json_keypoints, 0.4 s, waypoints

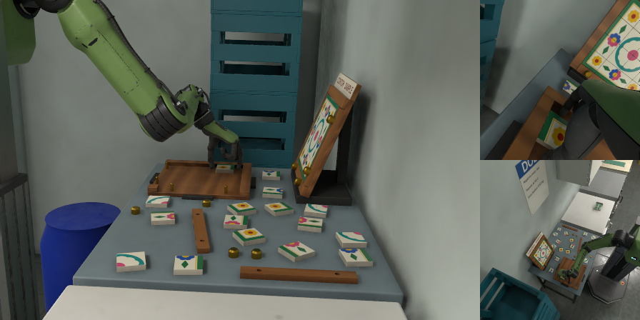R 403 -484 869, 0 -2 -100, 7 -100 2, 42, tips 15 8 125, 15 85 126, 6 43 74, -10 41 65. Base. Camera -976 -672 1283, 96 10 -27, 11 -99 3
{"arm": {"points": [402.9, -481.7, 989.2, 401.0, -452.9, 868.7, 405.4, -514.5, 869.7], "thumb": [15.4, 7.7, 124.5], "index": [15.0, 85.4, 125.5], "middle": [6.2, 43.5, 73.6], "ring": [-10.1, 40.5, 65.2]}, "base": [0.0, 0.0, 0.000]}

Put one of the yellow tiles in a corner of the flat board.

{"arm": {"points": [395.9, -454.7, 998.7, 394.0, -425.1, 878.4, 398.4, -487.5, 879.2], "thumb": [15.5, 7.0, 124.5], "index": [15.0, 85.7, 125.5], "middle": [6.2, 43.5, 73.8], "ring": [-10.2, 40.5, 66.2]}, "base": [0.0, 0.0, 0.001]}
